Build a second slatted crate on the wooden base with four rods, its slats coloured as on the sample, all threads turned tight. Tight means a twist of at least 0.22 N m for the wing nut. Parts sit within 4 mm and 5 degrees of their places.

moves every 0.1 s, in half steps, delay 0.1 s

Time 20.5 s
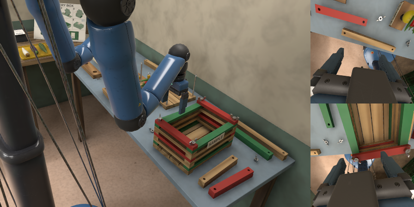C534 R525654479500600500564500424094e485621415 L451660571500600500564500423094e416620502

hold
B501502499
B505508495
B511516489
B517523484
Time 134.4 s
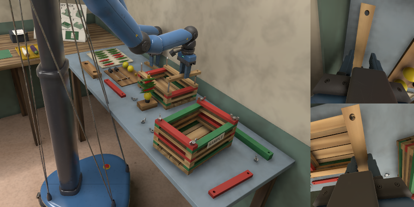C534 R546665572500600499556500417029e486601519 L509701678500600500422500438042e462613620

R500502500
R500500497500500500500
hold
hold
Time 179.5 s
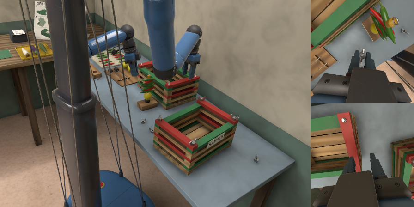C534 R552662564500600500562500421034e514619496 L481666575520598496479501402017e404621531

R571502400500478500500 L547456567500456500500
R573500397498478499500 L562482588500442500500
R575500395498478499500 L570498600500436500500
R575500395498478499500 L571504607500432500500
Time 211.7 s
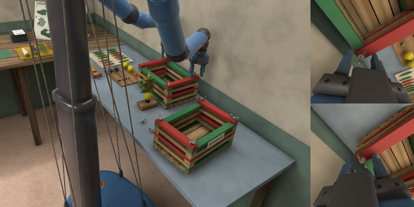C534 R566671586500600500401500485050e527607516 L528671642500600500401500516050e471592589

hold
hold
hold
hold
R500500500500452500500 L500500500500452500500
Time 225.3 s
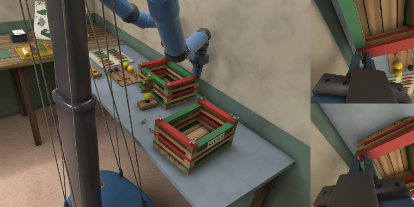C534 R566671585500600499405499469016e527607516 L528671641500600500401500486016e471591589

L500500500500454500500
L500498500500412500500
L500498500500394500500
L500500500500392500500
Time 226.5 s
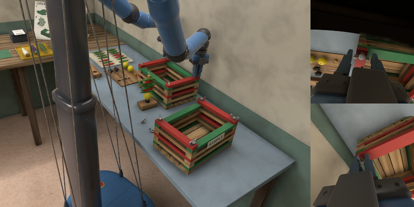C534 R566671585500600499405500469016e527607516 L528671641500600500564500423050e471591589

L499500502501392498500
L500500500501392498500
L500500500498392499500
L502500501498400499460
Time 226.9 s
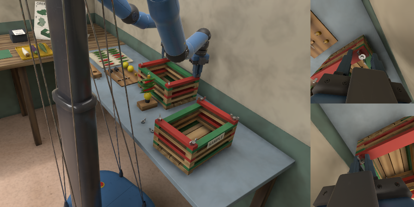C534 R566671585500600499405500469016e527607516 L528671641500600501600500495050e471592589

L499500502500440500460
L500500500500482500460
L500500500500500500500
L500500500500504500500
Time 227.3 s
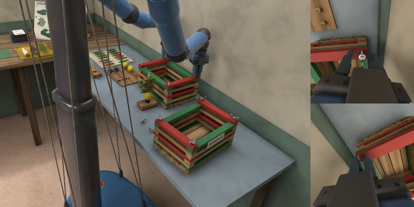C534 R566671585500600499405500469016e527607516 L528671641500600500595500532043e471591589

L500500500500506500464
L500500500500508500500
L499500502500520500500
L499500502500532500500
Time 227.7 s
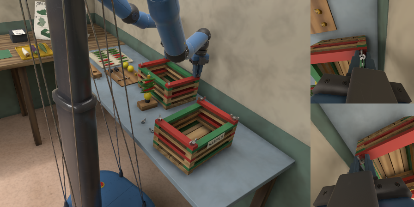C534 R566671585500600499405500469016e527607516 L528671641500600500597500526016e471592589

L500500500500534500500
L500500500500534500500
L500500500500540500500
L500500500500546500500
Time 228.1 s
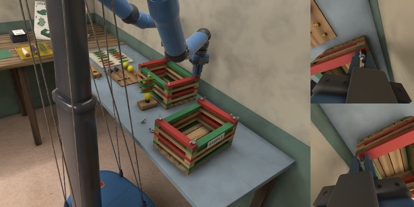C534 R566671585500600499405500469016e527607516 L528671641500600500600500499016e471592589

L500500500500548500500
L500500500500546500500
L500500500500536500500
L500500500500524500500
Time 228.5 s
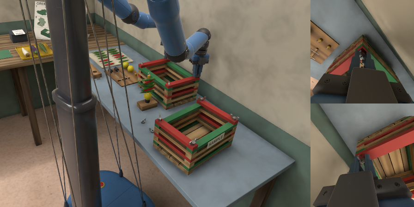C534 R566671585500600499405500469016e527607516 L528671641500600501594500466016e471592589

R500500500500500500500 L500500500500496500500
hold
hold
hold
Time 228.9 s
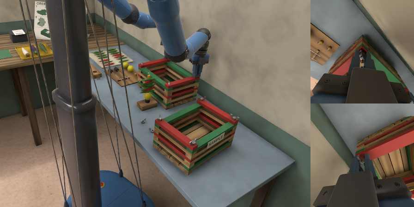C534 R566671585500600499405499469016e527607516 L528671641500600501594500465016e471592589

hold
L500500500500514500500
L500500500500526500500
L500500500500520500500
L500500500500510500500
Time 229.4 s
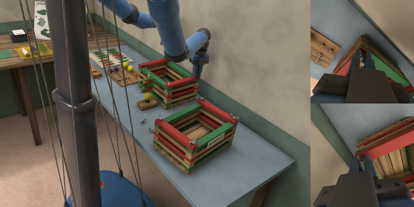C534 R566671585500600499405499469016e527607516 L528671641500600501590500456016e471592589

hold
hold
R500500500500502500516 L500500500500506500516
R500500500500504500500
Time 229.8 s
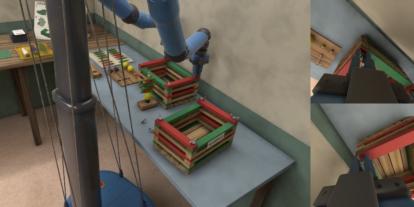C534 R566671585500600499405500469016e527607516 L528671641500600501589500454016e471592589

R500500500500502500500
R500498500 L500498500500500500500
R500490500 L500490500
R500480500 L498482499
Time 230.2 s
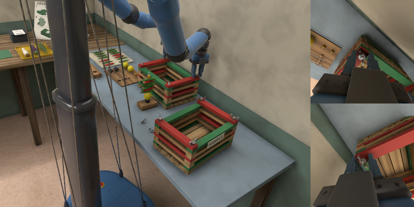C534 R566670586500600499405499470032e527607516 L528670641500600501588500453032e471592589

R498470499 L498472499
R498466499 L500466500
R498470499 L500468500
R500476500500498500500 L498478499
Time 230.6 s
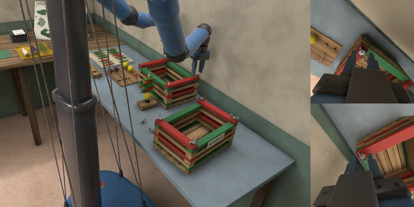C534 R566664586500600499405500470032e527608516 L528664641500600501588500453032e470593588

L500488500
L500496500
R500500500
hold
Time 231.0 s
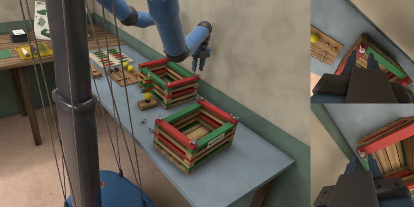C534 R566662586500600499405500469032e527608516 L528662641500600501588500453032e469594587

hold
B494497500
B483491500
B471484501
B462479501
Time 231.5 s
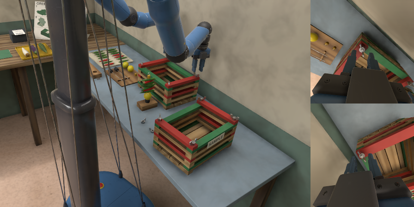C534 R565663584500600499405499469032e526607513 L527663639500600500588500453032e469594584

B456476500
B453474500
B454475500
B459478501
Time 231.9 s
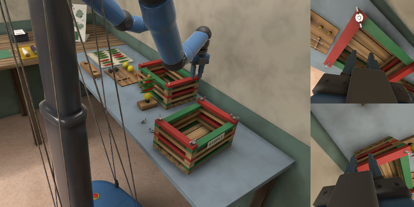C534 R560662561500600499405500469032e521607492 L522662616500600501588500453032e464594563

B467482501
B477487501
B488494500
hold
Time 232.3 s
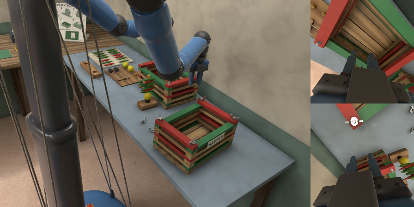C534 R556661543500600500405500469032e518607475 L518661599500600501589500454032e460594546

hold
hold
hold
hold
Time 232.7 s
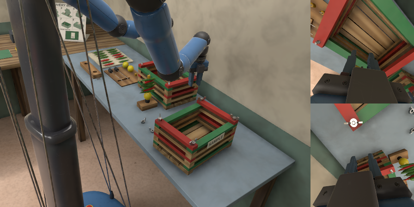C534 R556662544500600499405499469032e517607474 L518662600500600500589500453032e460594545

hold
hold
hold
hold
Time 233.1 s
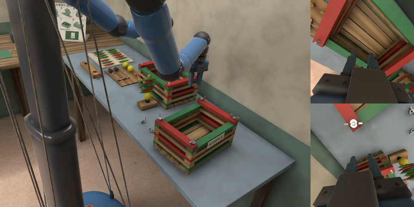C534 R556662543500600499405500469032e517607474 L518662599500600501589500453032e460594545

hold
L500496487
L500488466
L498478438500502500500
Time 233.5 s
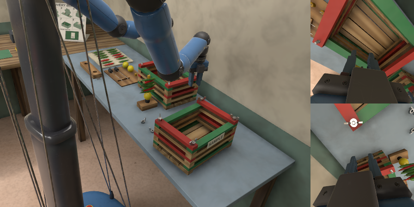C534 R556662544500600499405499469032e517607474 L518662598500600500589500454032e459595544

L494470415
L490466396500502500500
L486466382500504500500
L479472378499504502500
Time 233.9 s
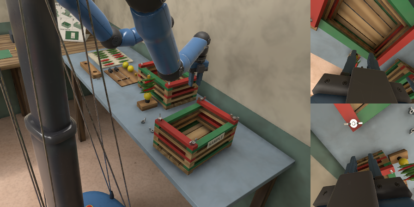C534 R556662543500600499405499469032e517607474 L517656581500600501588500452032e454605532

L473484381
L469512389499502502500
L466540399499504502500
L465568412
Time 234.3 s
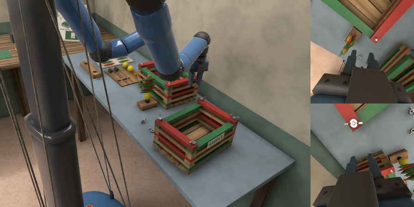C534 R556662543500600499405499469032e517607474 L512653554500600501587501450032e444615517

L466588423498502499500
L465598430498502499500
L461602435
L462602440500502500500
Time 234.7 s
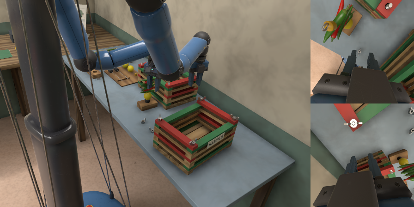C534 R556662543500600499405500469032e517607474 L504671536500600501586500449032e430621507

L465600446
L472590460498502499500
L481574473
L491550487
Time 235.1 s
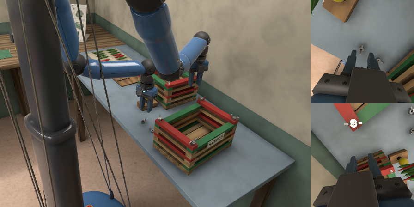C534 R556662543500600499405500469032e517607474 L497694525500600501585500447032e421623503

L497530495
L500514500
L500502500
hold
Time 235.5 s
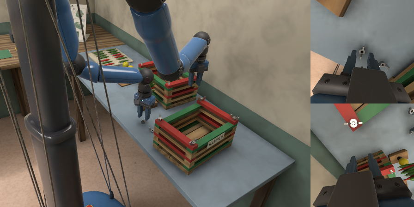C534 R556662543500600499405500469032e517607474 L495702523500600500585500447032e421623502

hold
hold
hold
L500506500500502500500
L500514500
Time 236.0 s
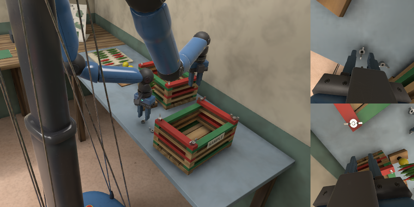C534 R556662543500600499405500469032e517607474 L495702523500600500585500447032e421623502

L500522500500502500500
L500528500500504500500
L498524499
L498516499500502500468
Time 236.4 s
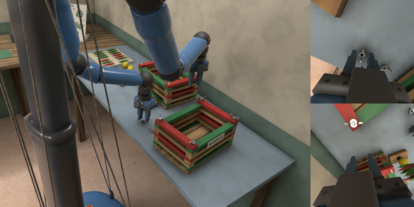C534 R556662543500600499405500469032e517607474 L495706523500600500584500445032e422623503

L500510500
hold
hold
hold
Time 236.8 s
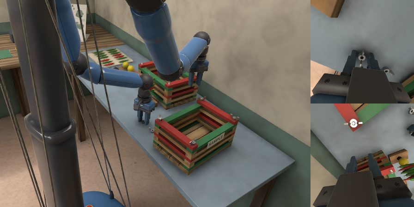C534 R556662543500600499405500469032e517607474 L495709523500600500583500445029e423622503

L498500499
hold
hold
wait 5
L501496498
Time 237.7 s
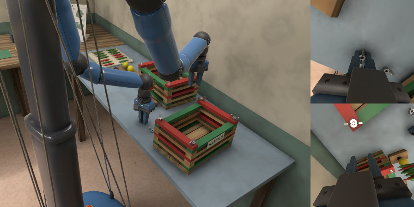C534 R556662543500600499405500469032e517607474 L495709523500600500583500445017e423622503

L501490498
L500478500
L498470499
L498462499
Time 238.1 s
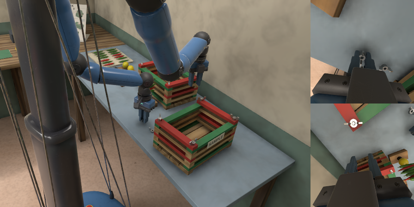C534 R556662543500600499405500469032e517607474 L495706523500600500583500445017e422623503

L500456500
L499450504
R498500499 L493442508500498500500
R491506492500496500500 L486428517500494500500
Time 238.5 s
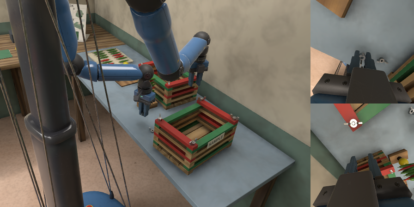C534 R556662543500600499405500469032e517607474 L495695523500600500583500445017e419623502

R478512483500490500500 L479416527500490503500
R458524469500484500500 L469406539500488503500
R441536455500478500500 L462400549500484500500
R427544444500470500500 L459404560500482500500
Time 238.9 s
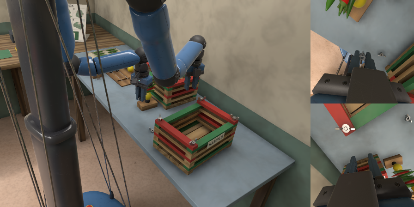C534 R549666538500600499408499460032e514611469 L489676530500600500588500452017e415623501

R419550438500466500500 L460416568502480501500
R414554434500466500500 L461438582502476501500
R414554434500466500500 L466460597500474503500
R416554435500466503500 L475480611500474503500
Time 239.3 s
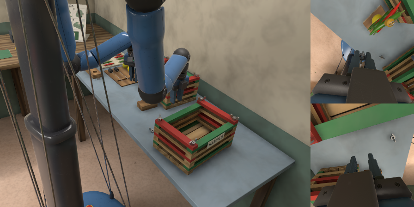C534 R531678524500600499422500438032e502620453 L480659547501600500594499467017e416623503

R417554436500466503500 L485494622502472501500
R422556440500468500500 L495500625500472500500
R428558446500472500500 L505504626501476498500
R446556459500480500500 L515508627503476500500
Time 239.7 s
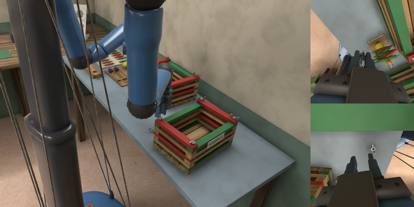C534 R513690510500600499440500420032e494623435 L478658573500600499599500487017e425621514

R465552473499486502500 L522512625502476501500
R483540486 L529516623502478501500
R495526496 L531518620503480500500
R500512500502500501500 L529516604501482498500
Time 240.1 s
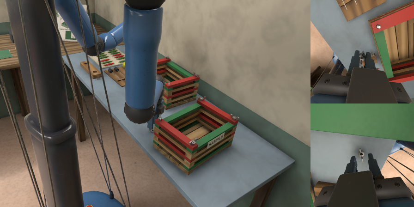C534 R507700504500600499447499415032e492623429 L482661600499600499600501504017e435613533

R500502500 L523512586501486498500
L516508558503490500500
L509506532
L505504512501498498500
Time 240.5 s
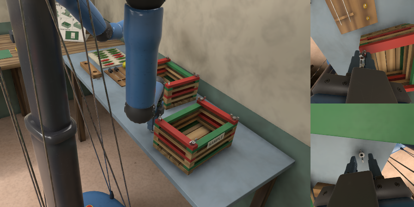C534 R507701505499600499447499415032e492623429 L487663616499600500599501514017e443602549

L502502504
L502502501
L500502500
L500502500
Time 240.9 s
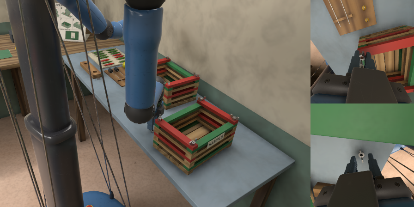C534 R507701504499600499447499415032e492623429 L487664617500600500599500514017e443600550

hold
hold
hold
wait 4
R501506498
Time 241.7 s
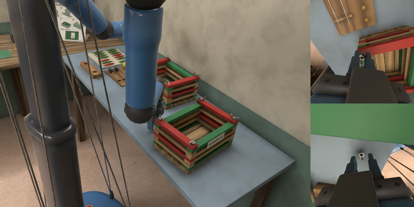C534 R507701505499600499447499415032e492623429 L487664617500600500599500514017e443600550

R501514498
R502524501
R502530501
R502526501
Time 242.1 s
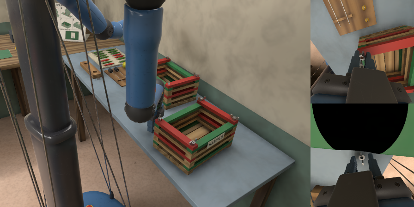C534 R507705505499600499447499415032e492623430 L487664617500600500599500514017e443600550

R500518500501500498468
R500508500
R500504500
hold
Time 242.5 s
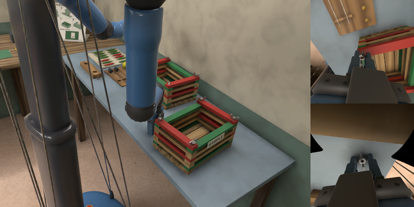C534 R507709505500600500447500415026e492623431 L487664617500600500599500514017e443600550

hold
hold
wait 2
R498486499
R500468500
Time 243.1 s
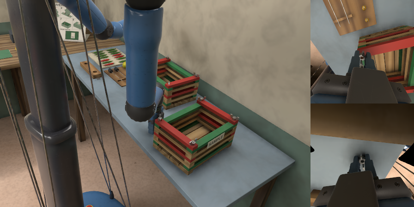C534 R507709505500600500447500415017e493623431 L487664617500600500599500514017e443600550

R500448506500494500500
R504434511500484500500
R507430525499466502500
R514434539497448500500
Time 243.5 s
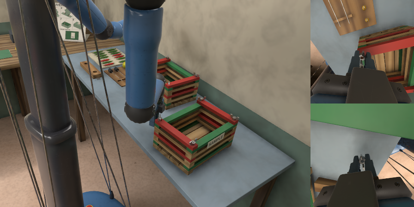C534 R508696507500600500456500410017e492623429 L487664617500600500599500514017e443600550

R519444551498434499500
R520452560500422500500
R520456562500418500500
R522458564500418500500
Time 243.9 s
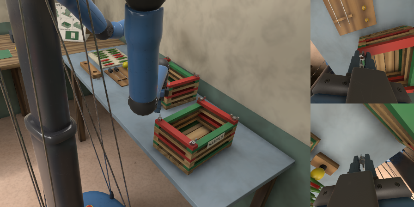C534 R512684519500600500508500400017e494623439 L487664617500600500599500514017e443600550

R523460562500416500500
R521458561500416500500
R521458561500418500500
R521458561500416500500
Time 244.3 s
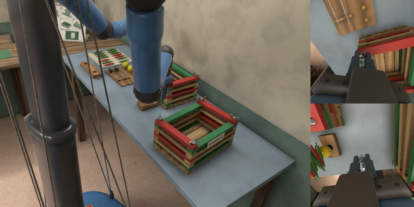C534 R516675533500600499566499425017e498620453 L487664617500600500599500514017e443600550

R520458562500416500500
R520458562500418500500
R523458562500416500500
R521462561500416500500
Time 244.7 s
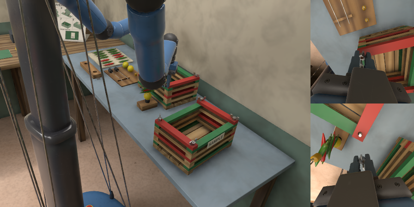C534 R521666547500600499598500479017e502614468 L487664617500600500599500514017e443600550

R520472557502422501500
R518484550502432501500
R513498537500448500500
R507512525501464498500
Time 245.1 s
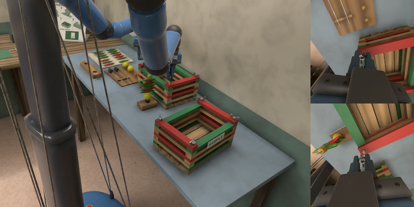C534 R525661559500600499594500535017e505606481 L487664617500600500599500514017e443600550

R504518514501480498500
R502518504
hold
R500502497
